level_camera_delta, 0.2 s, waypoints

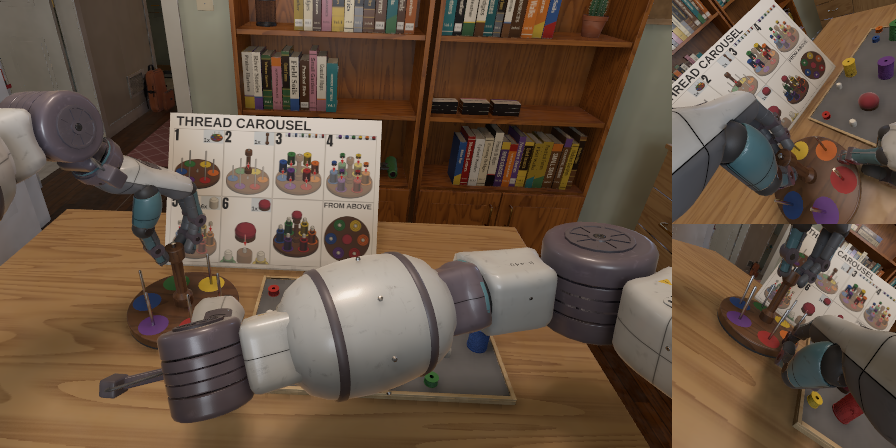R -158 522 477, -4 96 28, -9 -29 95, 0, tips 44 96 117, 40 136 150, 8 50 80. L -247 394 591, 0 100 0, -52 0 -85, 24, tips 22 -36 153, 34 -80 154, 9 -80 155. Camera 530, 1 50 86, 100 -3 0

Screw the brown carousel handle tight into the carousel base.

R500505500497500499500t501500500i498491503m500499500 L500500502500478500501t500500500i500499500m500499500
